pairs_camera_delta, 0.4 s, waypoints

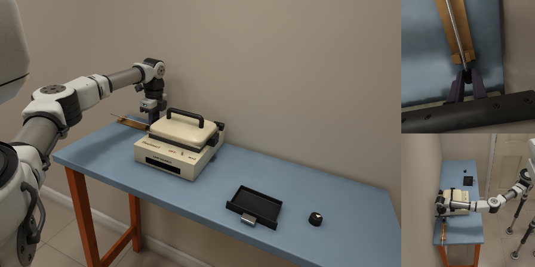R -181 -30 954, -8 88 48, 42 -41 81, 15. Base. Camera 471, 8 -87 -48

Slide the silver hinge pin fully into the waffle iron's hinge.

position x=+19 y=-88 z=-55 rotation rx=+2.3 ry=+0.6 rz=-0.8 grip=-15 | base forward=+0 left=+0 turn_left=+0.0
